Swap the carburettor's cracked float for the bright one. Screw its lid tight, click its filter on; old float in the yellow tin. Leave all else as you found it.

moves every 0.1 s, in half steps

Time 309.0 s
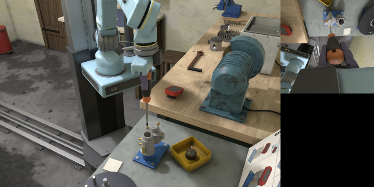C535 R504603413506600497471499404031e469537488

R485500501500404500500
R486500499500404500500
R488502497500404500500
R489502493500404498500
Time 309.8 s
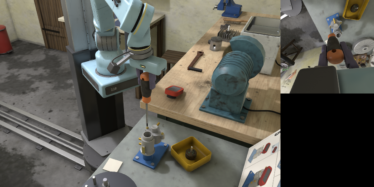C535 R500603412506600505578498438031e462541482

hold
R500508500
R500516500500506500500
R503514503500540500500
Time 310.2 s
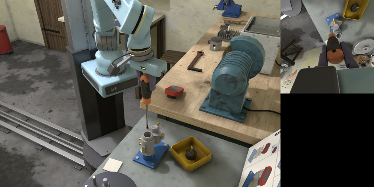C535 R500605412506600505578498437031e462541482

R507508506500578500500
R511508505502594500500
R512508503502598502500
R512508503500598502500
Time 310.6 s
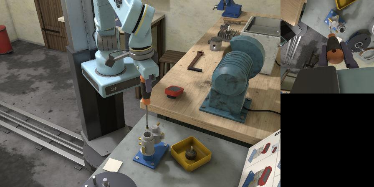C535 R502605413508600500524498403031e466538486

R513508499500598502500
R511508496502596502500
R512508494502600502500
R510508492500600502500
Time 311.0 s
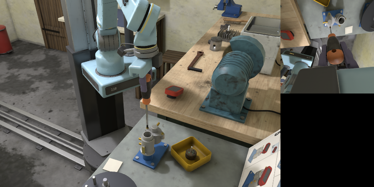C535 R505605413507600496461499408031e472537489

R509508490502602500500e527506500
R507508487502602500500
R505508489502602500500
R503508488502604502500
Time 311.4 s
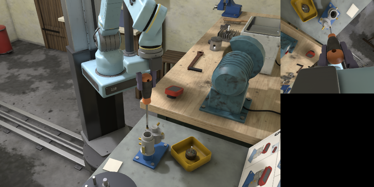C535 R507605410502600492404499471031e478538489

R501508486502606502500
R497508487502608500500
R493508486500610500500
R491508488502614500500
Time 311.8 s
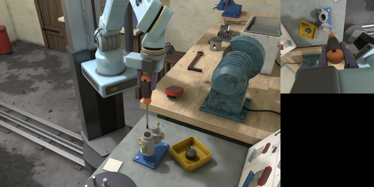C535 R506605408496600493408499540031e485542487

R490508490502614500500
R487508493500618500500
R484508496500618500500
R484508498502616500500
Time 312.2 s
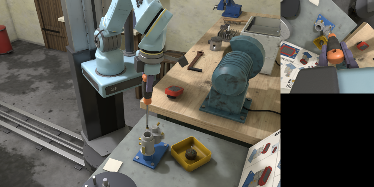C535 R504605406493600499472499596031e491546485

R485508501502616500500
R487508505502620502500
R488508508502612502500
R492498506500570500500
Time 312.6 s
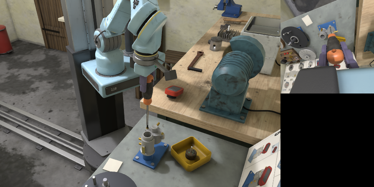C535 R501605406496600506563498578031e495549484

R497488503500516500500
R502486500500460502500
R507494495500416500500
R512498492502396500500
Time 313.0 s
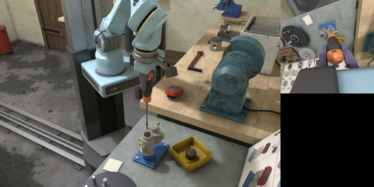C535 R501603406494600504544499590031e494548485

R514498493502388500500
R515500497500384500500
R514500503500386500500
R513498507500388500500
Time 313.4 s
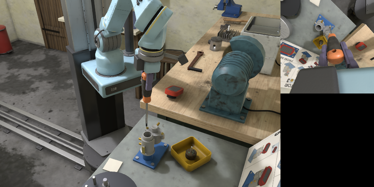C535 R504603405493600499469499595031e490545485

R513500507500388500500
R510500510500388500500
R509498512500388500500
R505498513500392500500
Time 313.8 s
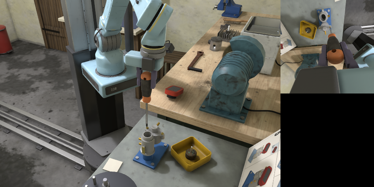C535 R506603407496600494408499538031e484541488

R501500515500394500500
R499500514500396500500
R497498514500398500500
R493498513500398502500
